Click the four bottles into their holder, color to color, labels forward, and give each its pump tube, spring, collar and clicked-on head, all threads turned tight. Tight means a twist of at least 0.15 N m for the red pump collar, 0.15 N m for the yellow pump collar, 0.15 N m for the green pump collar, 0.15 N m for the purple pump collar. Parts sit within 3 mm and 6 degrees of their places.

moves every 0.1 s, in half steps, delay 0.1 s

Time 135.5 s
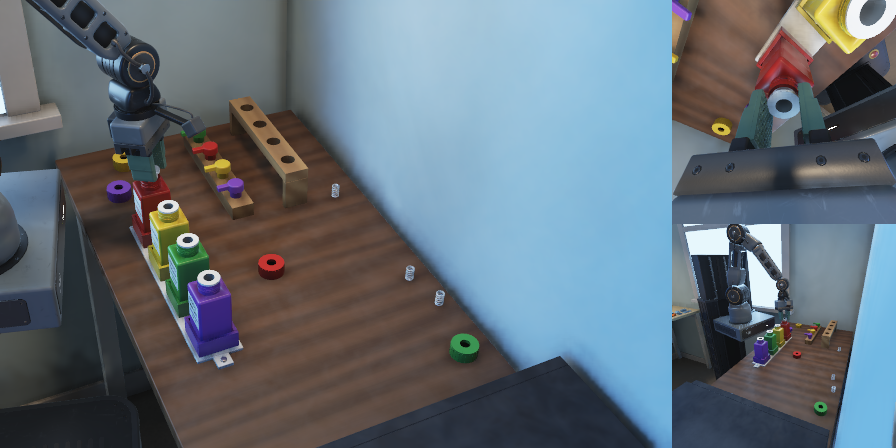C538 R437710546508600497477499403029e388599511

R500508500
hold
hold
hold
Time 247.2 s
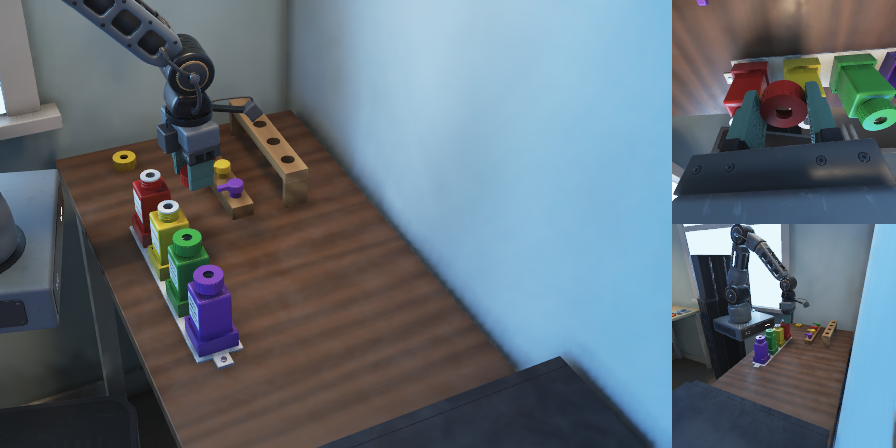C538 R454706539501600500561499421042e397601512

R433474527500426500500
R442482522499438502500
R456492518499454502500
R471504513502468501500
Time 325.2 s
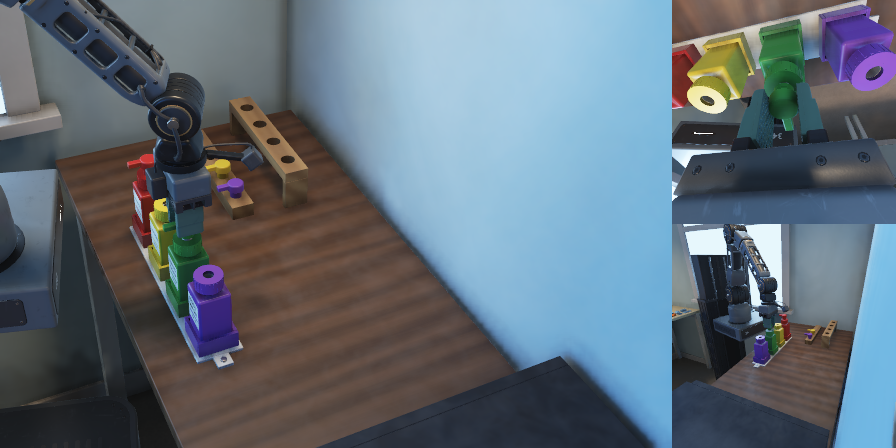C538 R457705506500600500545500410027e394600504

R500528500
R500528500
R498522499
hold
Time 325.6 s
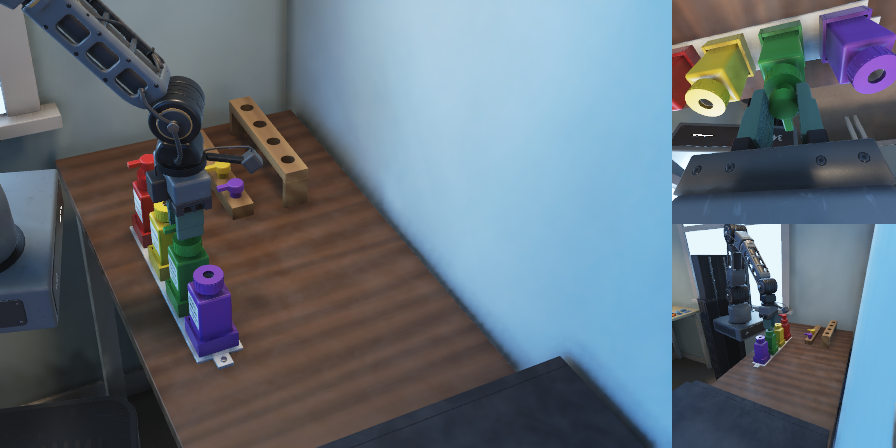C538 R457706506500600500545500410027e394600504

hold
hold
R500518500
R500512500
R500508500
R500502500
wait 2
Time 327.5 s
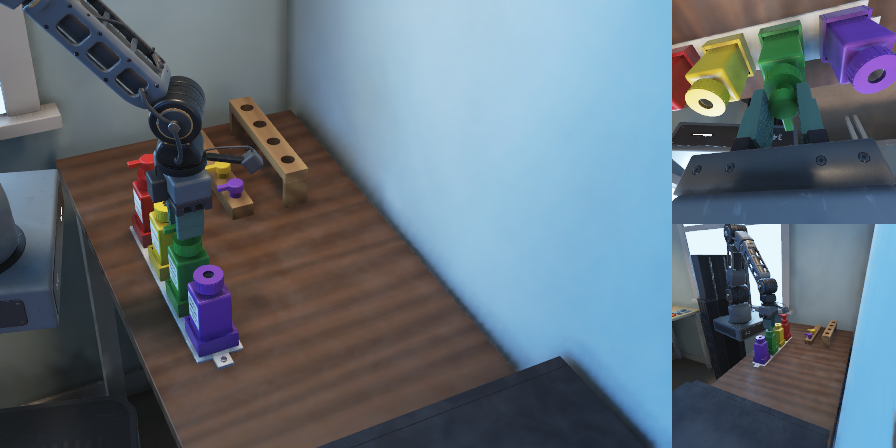C538 R457706506500600500545500410031e394600504

hold
hold
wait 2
R500486500
R500468503500500500504
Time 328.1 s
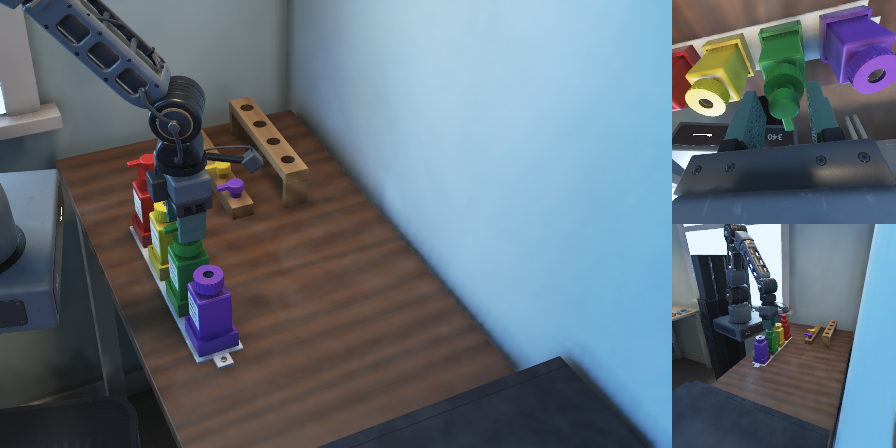C538 R457706506500600500545500410044e394600504

R501460521
R501464545
R504488573
R506510596
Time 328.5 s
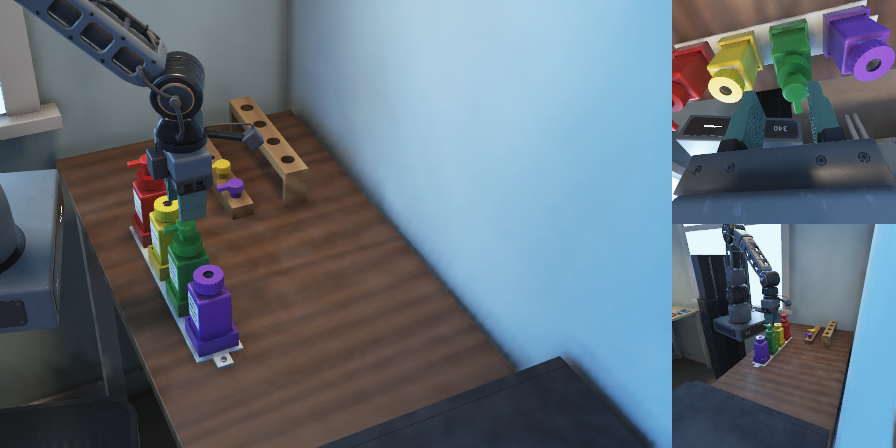C538 R458698510500600499544500410048e389599504

R508524606
R507530604
R508532603
R508532606
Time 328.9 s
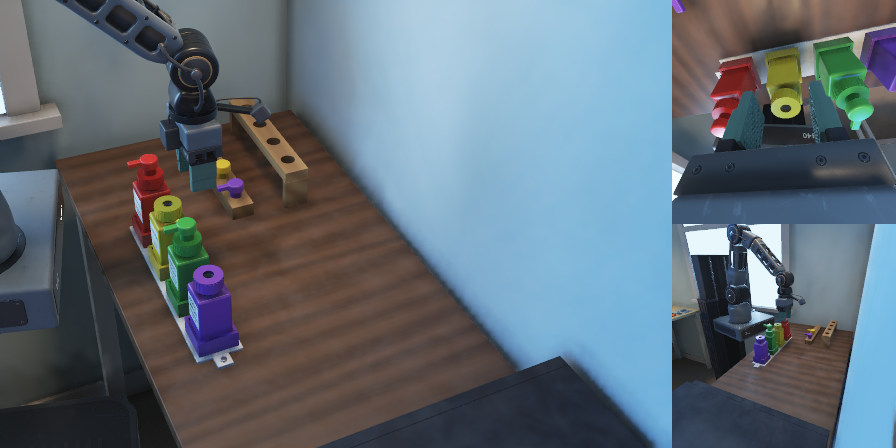C538 R459701532500600499544499410048e395600510

R507532604503500500500
R507532604
R508532603
R507536604
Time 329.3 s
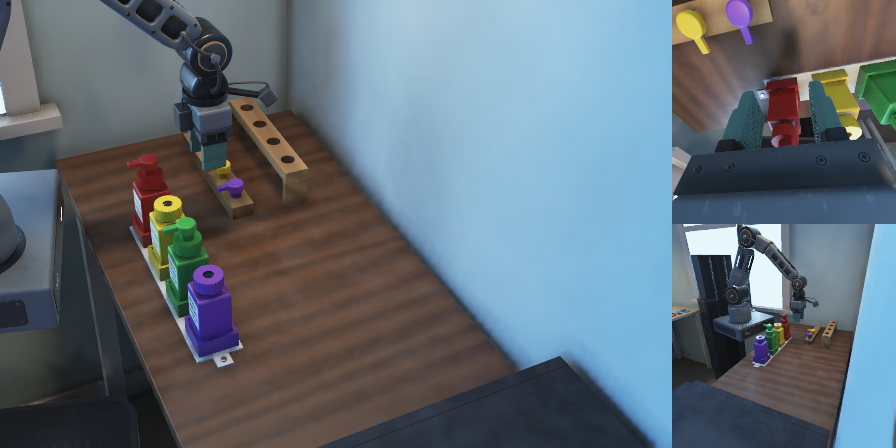C538 R460708555500600499544499410048e404605520

R506544599
R507550589
R506552565
R504552542
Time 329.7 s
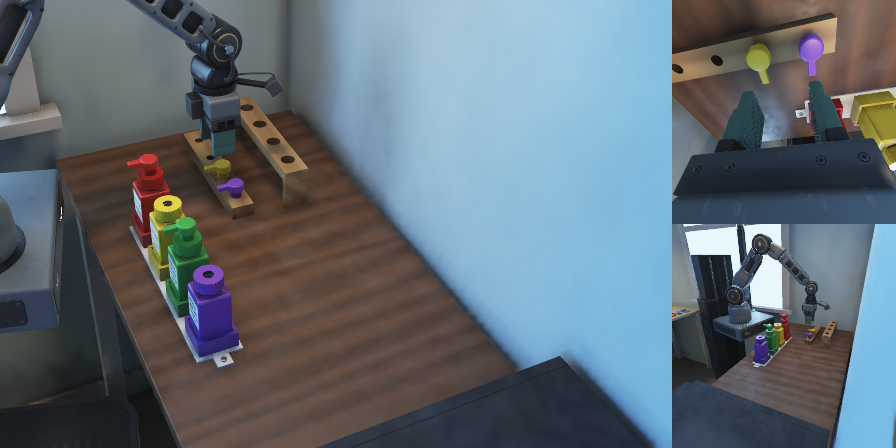C538 R461718579500600499545499410048e413615536

R503544521
R502532507
R500518500
hold
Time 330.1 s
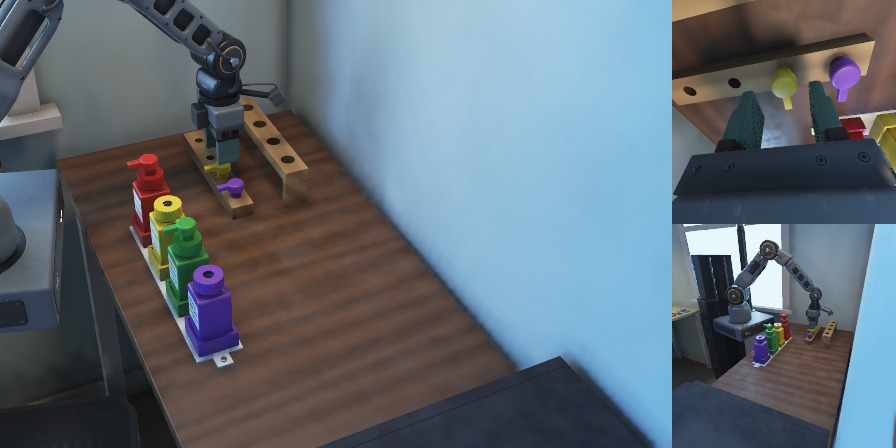C538 R461725583500600500544500410048e416619539

hold
hold
R500512500
R500522500
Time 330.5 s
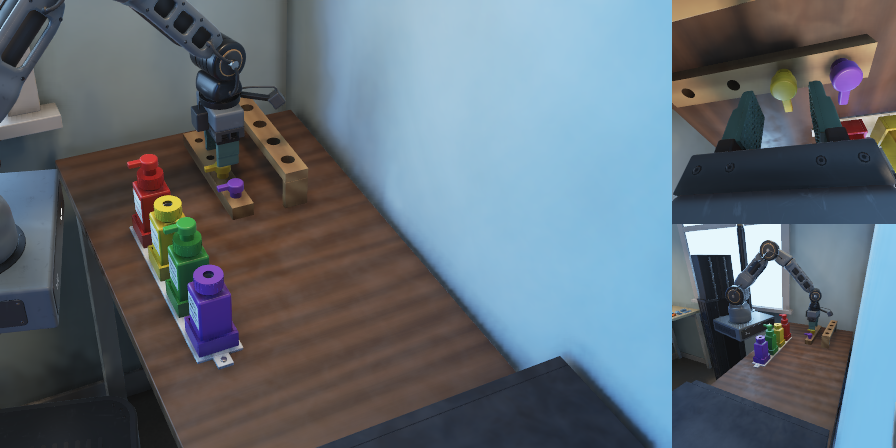C538 R461726583500600500544500410048e416619540

R500526500500498500500
R500526500
R500522500
R500518500
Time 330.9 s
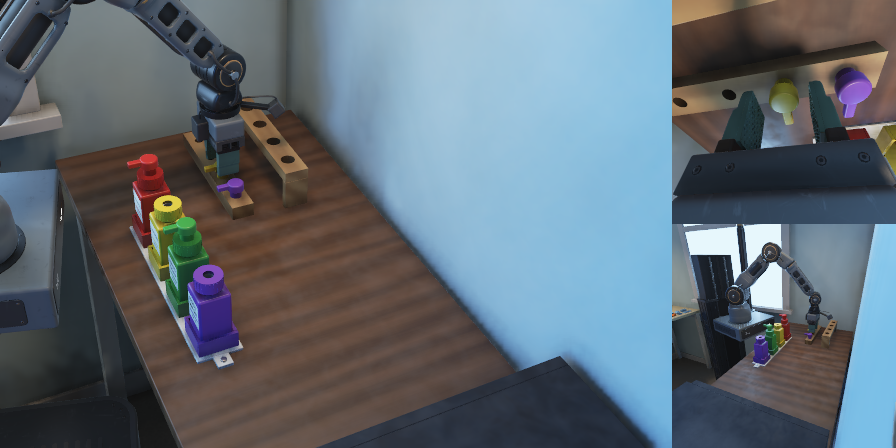C538 R461731583500600500545500411048e418621541

hold
R500504500
R500502500501500498468
hold
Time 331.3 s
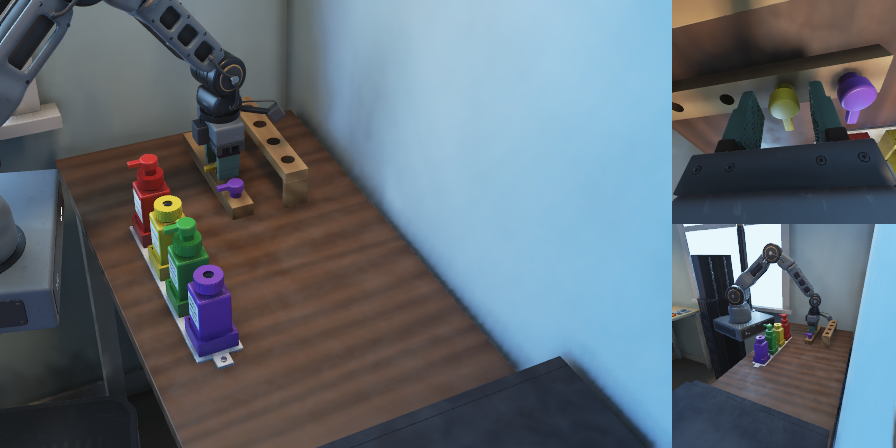C538 R461733583500600500545500411048e419622542

hold
hold
hold
hold
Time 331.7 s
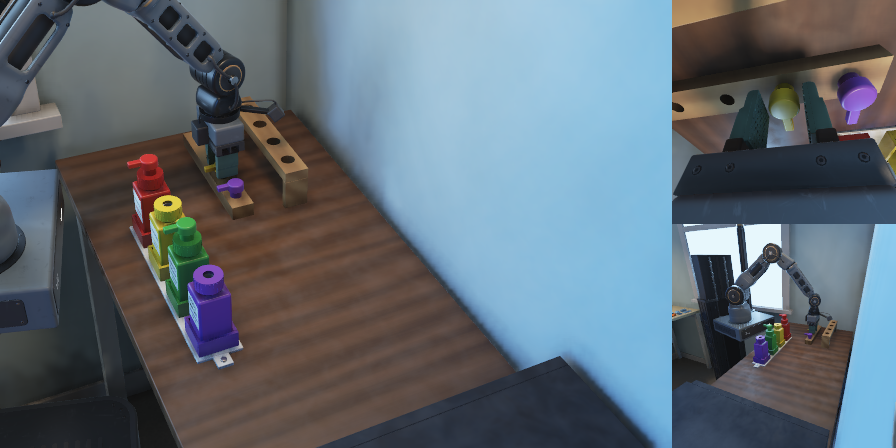C538 R461733583501600500545500411033e418622542

hold
hold
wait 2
R500486500
R498468499
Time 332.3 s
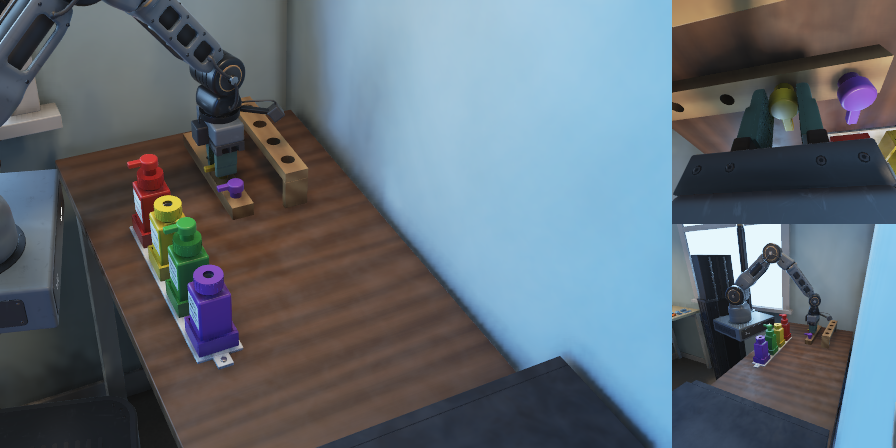C538 R461733583500600500545500411027e418622542

R500456497
R499450494
R495434481
R489422463
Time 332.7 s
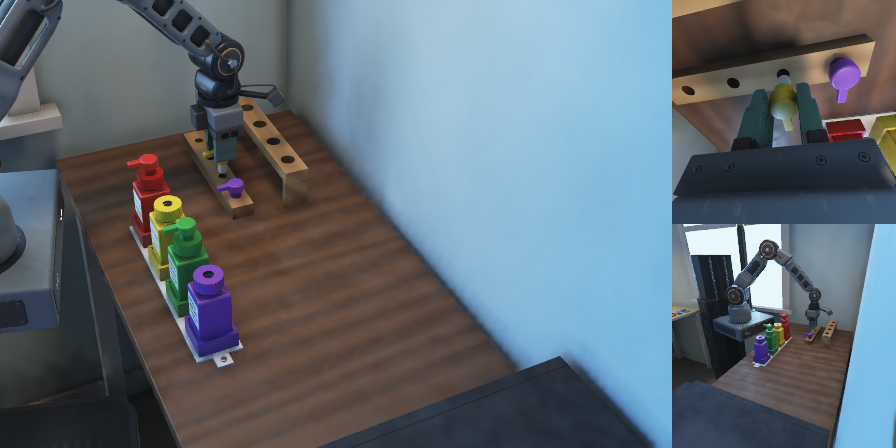C538 R461723582501600501545500411027e415617538

R485426440
R479436422
R476450407
R474460400
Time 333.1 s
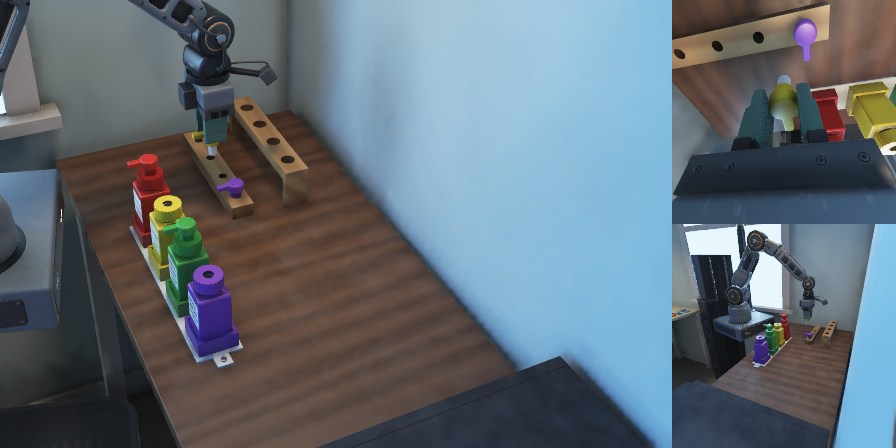C538 R458707570501600501545501411027e405607526

R475472399
R473478397
R473482395
R473486397497502500500
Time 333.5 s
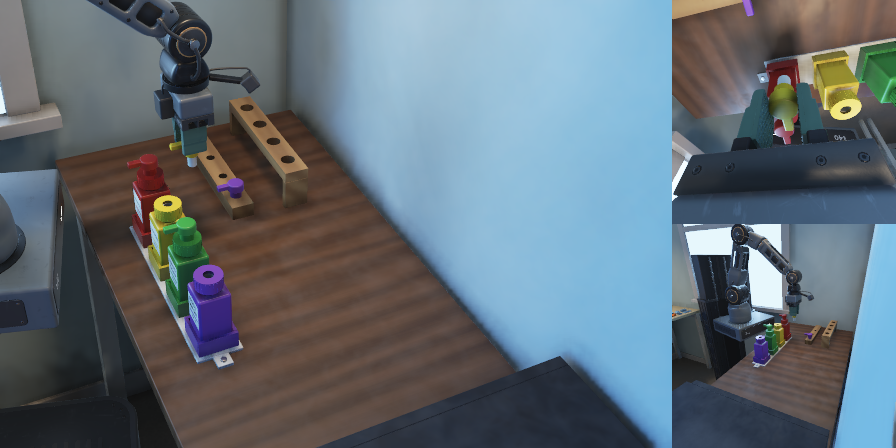C538 R453699548501600501545501411027e393600512

R479492415
R484498435
R489510460
R495518478
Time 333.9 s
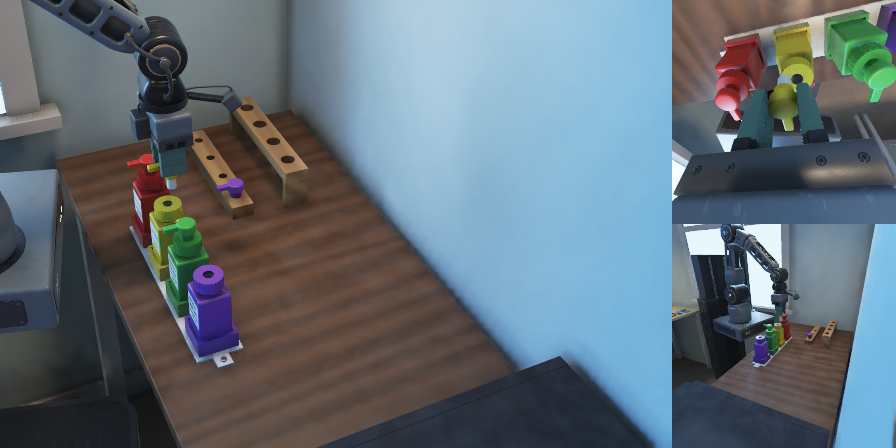C538 R448696529501600501544500410027e382598505

R499514492
hold
hold
hold
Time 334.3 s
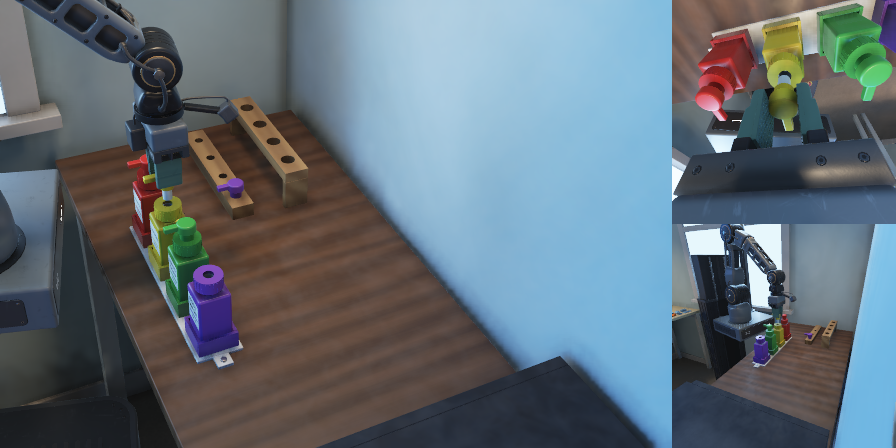C538 R447699526501600500544500410027e382598505

R501504498500498500500
R500504497500496500500
R497506497500496500500
R498508499
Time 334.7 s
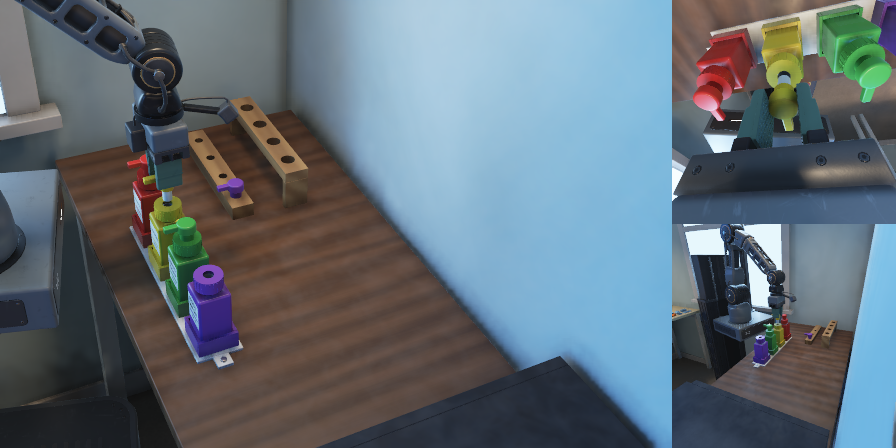C538 R447699526500600500546500411027e382598505

R500512500
R502514501
R500512500
R500512500
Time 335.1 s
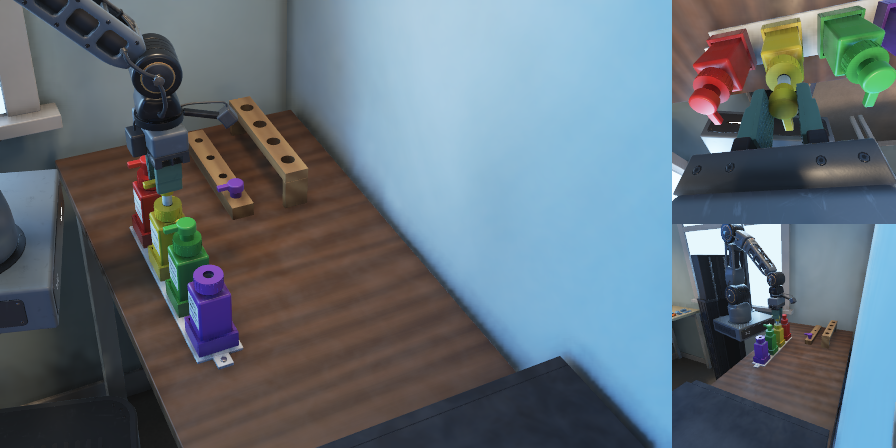C538 R447701526500600500547500412027e384598505

R500510500
hold
hold
R500508500
R500514500
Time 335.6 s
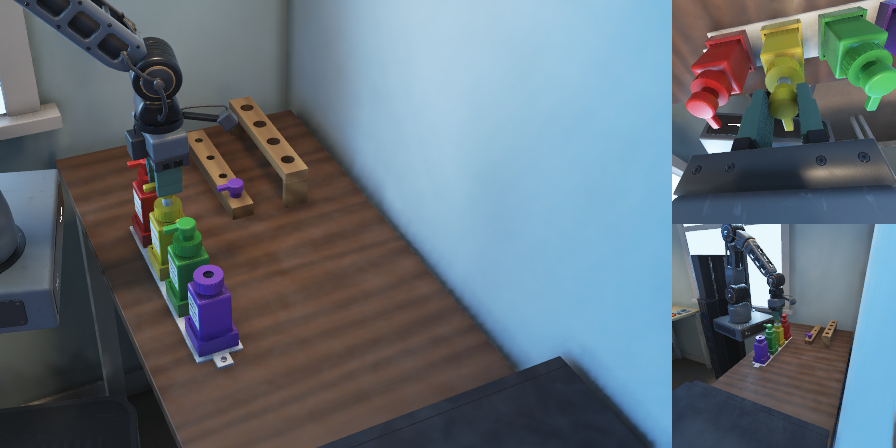C538 R447702526501600500547500412027e385598505

R500518500
R500522500
R500522500
R500520500
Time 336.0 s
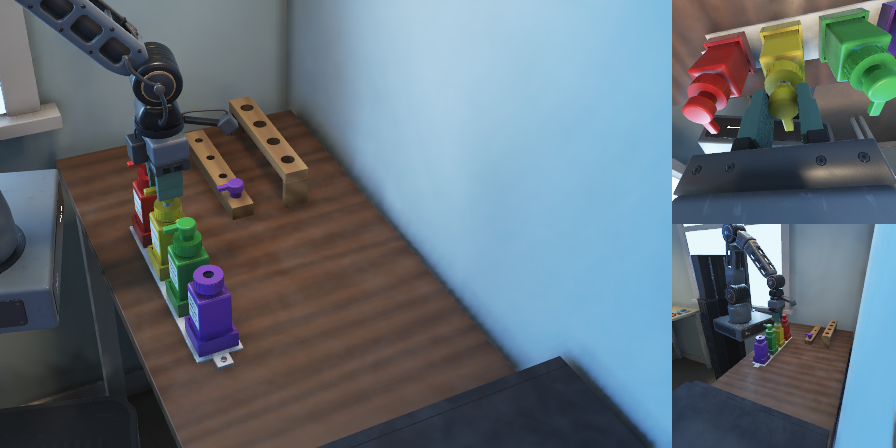C538 R447704526501600500547500412027e386599506

R500524500
R500524500
R500524500
hold
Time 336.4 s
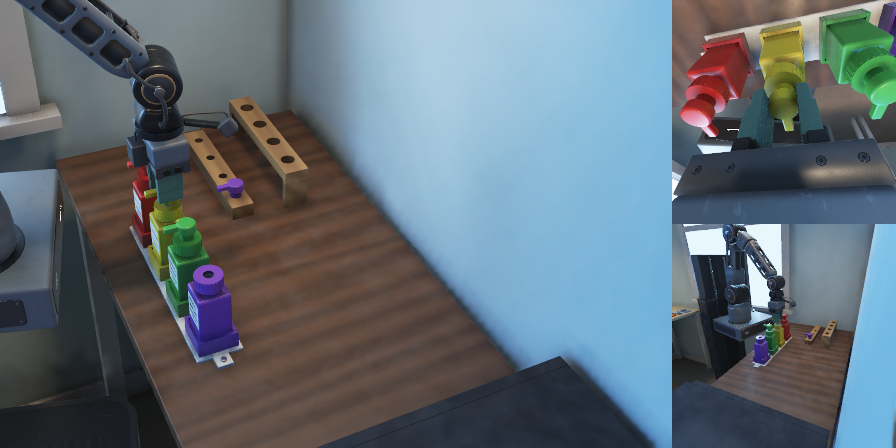C538 R447706526501600500547500412027e387599506

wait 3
R500512500
R500508500
R500504500
R500502500
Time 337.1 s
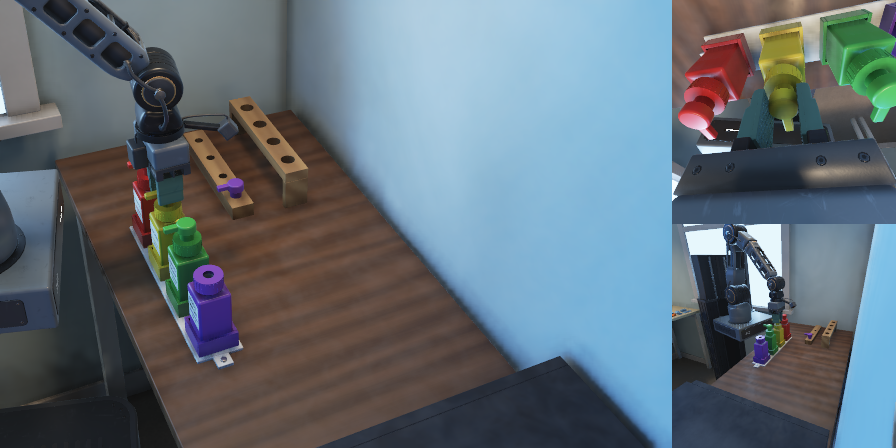C538 R447706526501600500547500412027e388599506

R500500500
hold
hold
R500500500500500500517
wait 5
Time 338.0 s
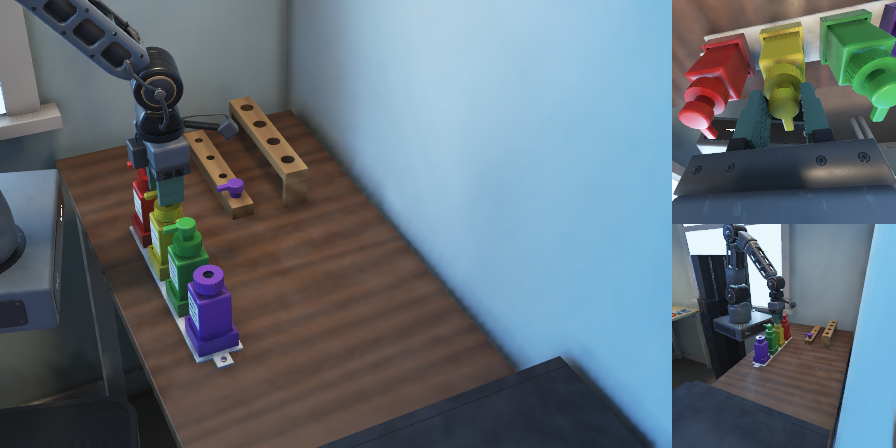C538 R447706526501600500547500412037e387599506

hold
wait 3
R500488500
R502472501500500500504
R509462518
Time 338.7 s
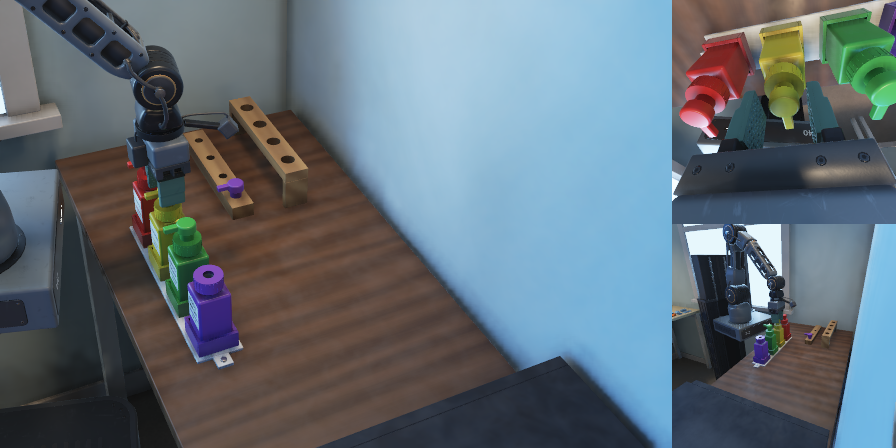C538 R447705526501600500547500412044e386599506

R519466539
R533486564
R542512581500502503500
R547528591
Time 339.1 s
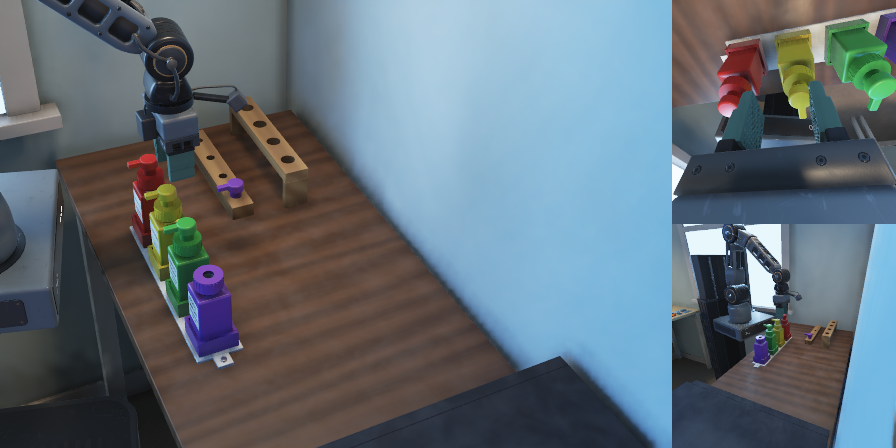C538 R451698534501600500547500411048e387599507

R547536591501502498500
R545542587501502498500
R544552581
R539564572
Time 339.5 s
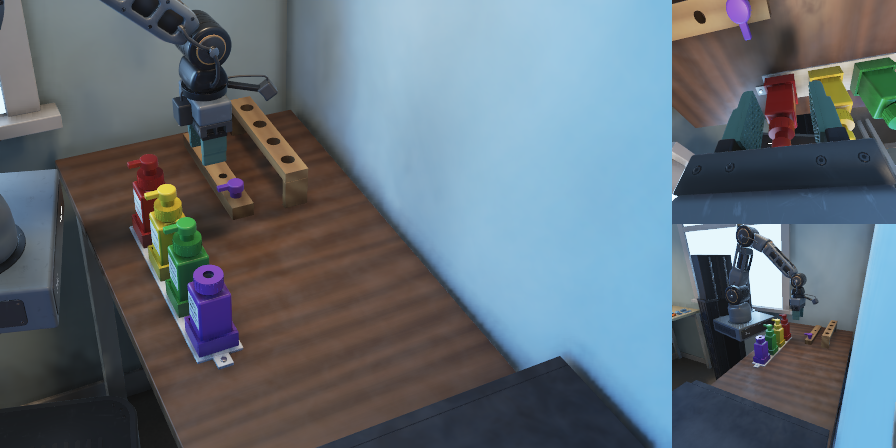C538 R461705554500600500545500411048e403604519

R531572562501502498500
R522568542
R512562523
R505546509
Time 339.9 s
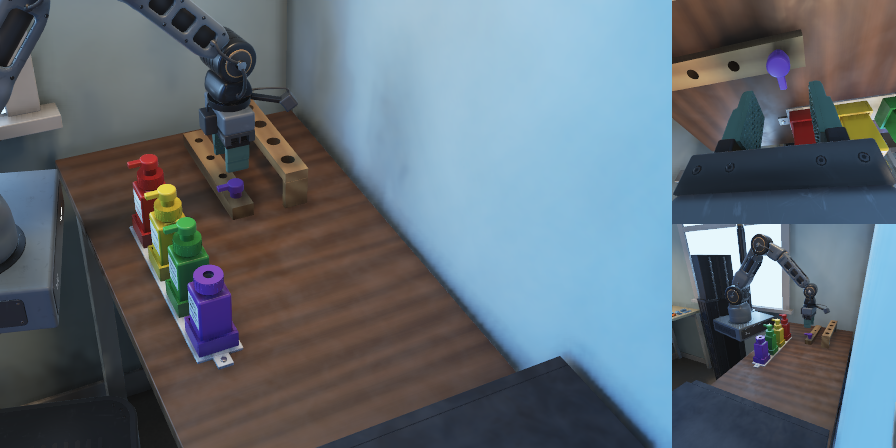C538 R468719567500600500544500410048e415614530

R503532503
R503518500
hold
hold
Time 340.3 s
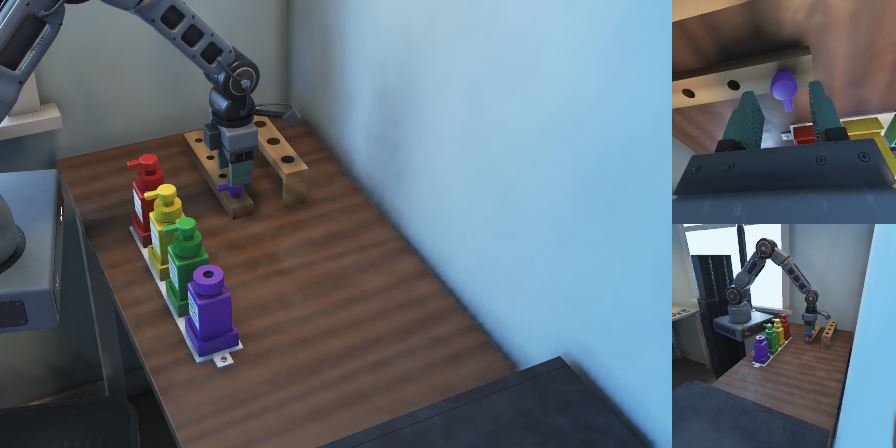C538 R469726568500600500544500410048e419617533

hold
R500512500
R498520499500498500500
R500524500
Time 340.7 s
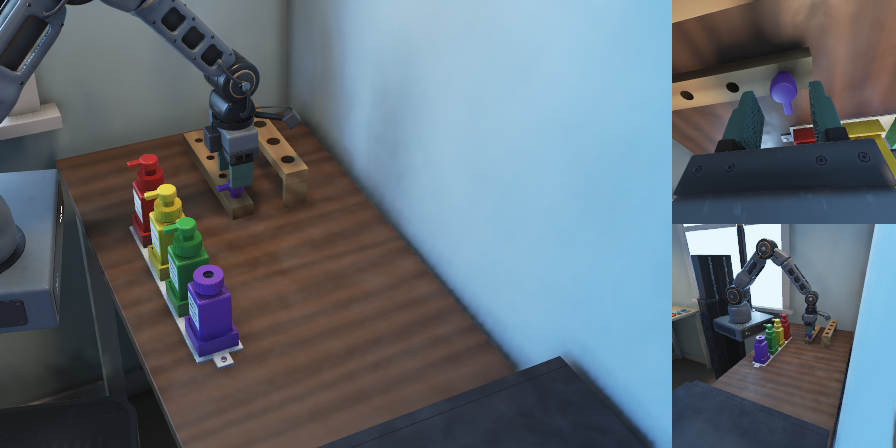C538 R469727568500600500544500410048e419618533

R500526500
R500524500
R500518500
R500512500
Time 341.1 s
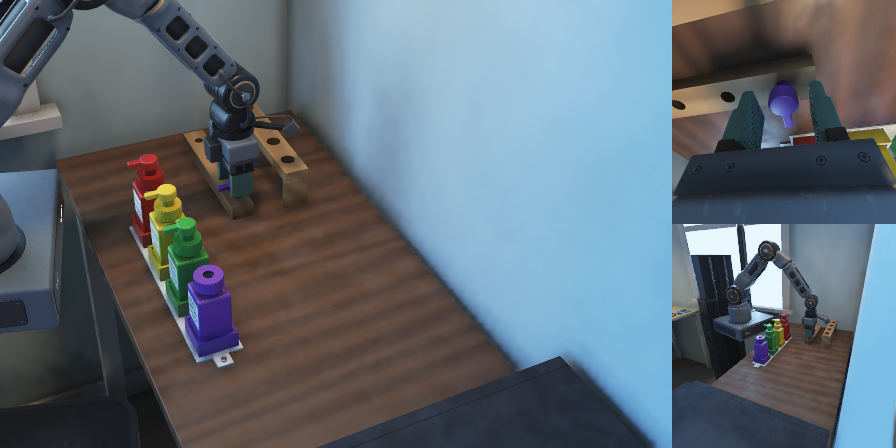C538 R469732568500600500545500411048e421620535

hold
hold
R500500500500500500468
hold
hold
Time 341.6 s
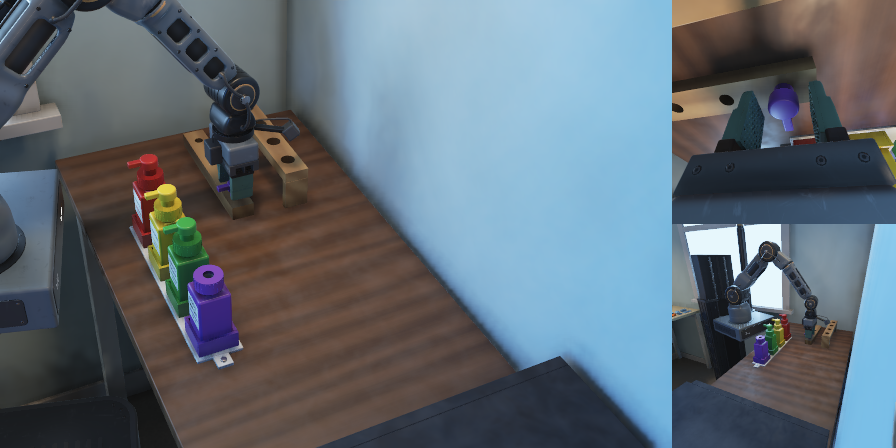C538 R469733568500600500545500411048e422620535

hold
hold
hold
hold
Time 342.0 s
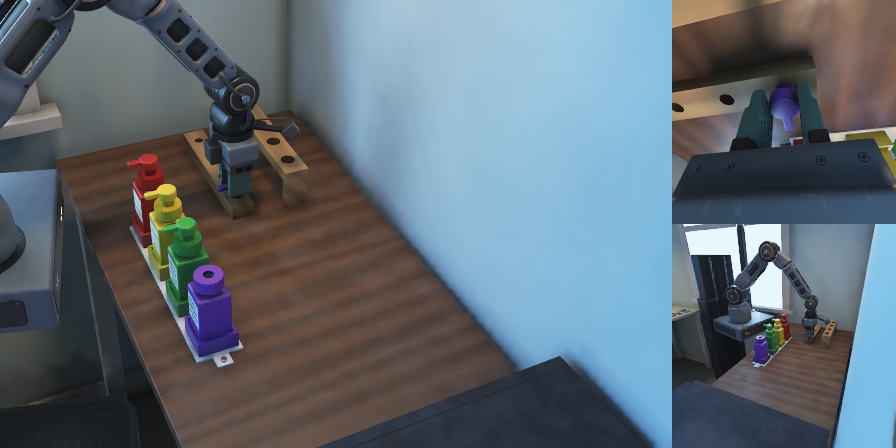C538 R469733568500600500545500411028e422620535

hold
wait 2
R500486500
R498470499
R498458499
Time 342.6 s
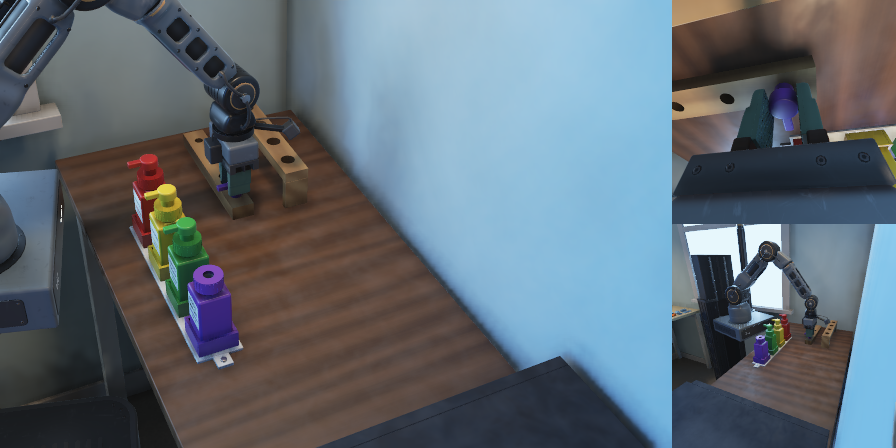C538 R469731568500600500545500411027e421620534

R499450494
R499438476
R497428453
R499432429
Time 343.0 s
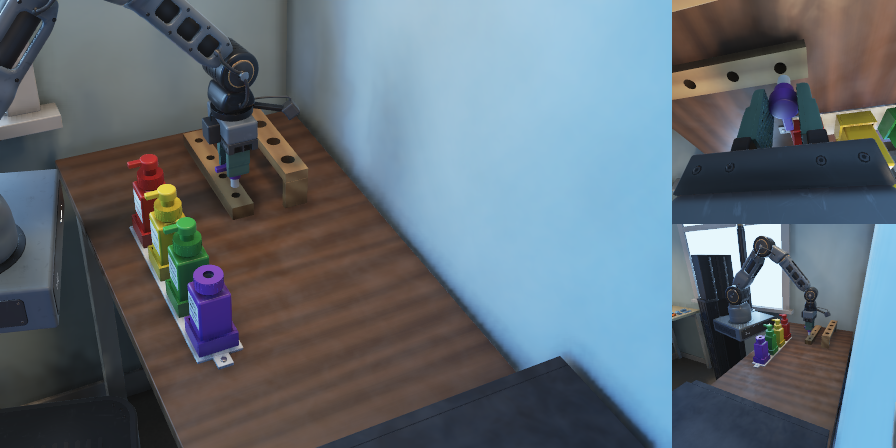C538 R468720566501600500545500411027e416614530

R499446411
R498460399
R498470397
R498476397
